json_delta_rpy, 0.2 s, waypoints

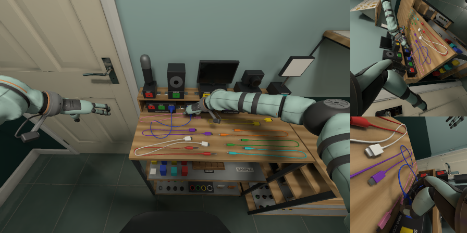R 598 -79 862, 43 0 -90, 1 100 0, 3, tips 15 27 90, 15 49 92, 5 38 53. L 443 287 1025, 40 17 -90, -37 93 0, 81, tips 13 10 103, 18 -89 104, 3 -90 105. Base. Head 0 41. Camera 143 1 1365, 66 0 -75, 0 -100 0

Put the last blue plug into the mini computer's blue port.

{"right": {"position": {"x": 10.5, "y": -0.4, "z": -4.7}, "rotation": {"roll": -0.1, "pitch": -0.2, "yaw": 0.0}, "grip": 0.00, "thumb": {"thumb_x": 1.0, "thumb_y": 10.0, "thumb_z": -4.0}, "index": {"index_x": 2.0, "index_y": -9.0, "index_z": -5.0}, "middle": {"middle_x": 0.0, "middle_y": -0.2, "middle_z": 0.0}}, "left": {"position": {"x": -0.1, "y": 0.2, "z": 0.0}}}
